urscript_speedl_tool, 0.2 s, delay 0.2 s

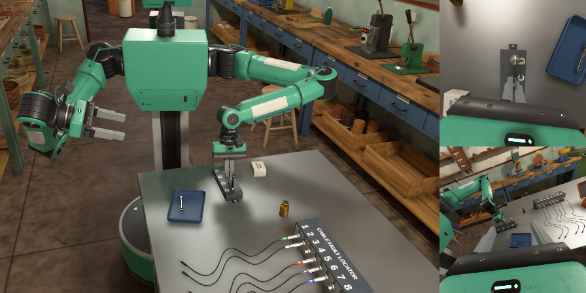R -248 469 878, 93 30 21, 18 11 -98, 78. L 59 745 1055, 4 96 -27, -99 0 -14, 2. Camera 792, 2 51 86, 100 -4 0

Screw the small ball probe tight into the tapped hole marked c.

speedl(in_tool([-0.043, -0.008, 0.195, 0.29, -0.31, -0.27]), a=5) # right
rq_move(116) # right
speedl(in_tool([0.006, -0.014, 0.002, -0.51, -0.01, 1.88]), a=5) # left
rq_move(254) # left
